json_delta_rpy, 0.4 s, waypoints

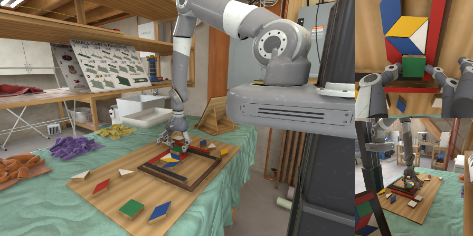R 492 -159 858, 3 0 -100, 100 -9 3, 56, tips 0 -41 176, 30 112 166, 0 38 178, -30 113 166. Base. Camera 37 599 1259, 50 -83 -26, -86 -51 -2

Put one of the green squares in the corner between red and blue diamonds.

{"arm": {"position": {"x": 0.3, "y": -1.4, "z": 11.3}, "rotation": {"roll": 0.0, "pitch": 0.0, "yaw": -0.5}, "grip": 0.40, "thumb": {"thumb_x": 0.0, "thumb_y": -1.9, "thumb_z": 0.0}, "index": {"index_x": 0.0, "index_y": 1.0, "index_z": 0.0}, "middle": {"middle_x": 0.0, "middle_y": 2.0, "middle_z": 0.0}, "ring": {"ring_x": 0.0, "ring_y": 1.0, "ring_z": -1.0}}, "base": {"forward": -0.2, "left": 0.0, "turn_left": 0.0}}
